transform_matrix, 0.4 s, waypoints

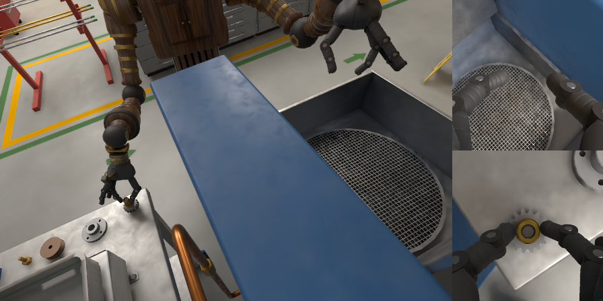R 668 -353 172, 51 -20 -84, -26 -96 7, 23, tips 0 -21 145, 23 78 145, 0 20 146, -23 78 145. L 722 338 569, 60 -34 -72, -55 -83 -6, 37, tips 0 28 145, 23 -99 133, 0 -27 146, -23 -101 131. Camera 1164 28 919, -63 1 -78, 18 97 -14
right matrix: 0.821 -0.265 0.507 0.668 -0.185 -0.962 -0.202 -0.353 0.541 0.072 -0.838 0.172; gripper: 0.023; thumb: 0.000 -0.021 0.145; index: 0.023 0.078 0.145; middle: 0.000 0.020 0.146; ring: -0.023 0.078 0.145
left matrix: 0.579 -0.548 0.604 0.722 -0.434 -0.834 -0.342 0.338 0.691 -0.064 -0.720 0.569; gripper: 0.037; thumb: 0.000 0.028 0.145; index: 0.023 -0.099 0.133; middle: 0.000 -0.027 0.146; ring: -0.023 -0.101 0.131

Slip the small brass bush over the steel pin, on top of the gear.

right matrix: 0.820 -0.265 0.507 0.668 -0.185 -0.962 -0.202 -0.353 0.541 0.072 -0.838 0.171; gripper: 0.029; thumb: 0.000 -0.025 0.145; middle: 0.000 0.023 0.147
left matrix: 0.579 -0.548 0.603 0.722 -0.434 -0.834 -0.342 0.339 0.691 -0.064 -0.720 0.569; index: 0.023 -0.102 0.129; middle: 0.000 -0.026 0.146; ring: -0.023 -0.103 0.128
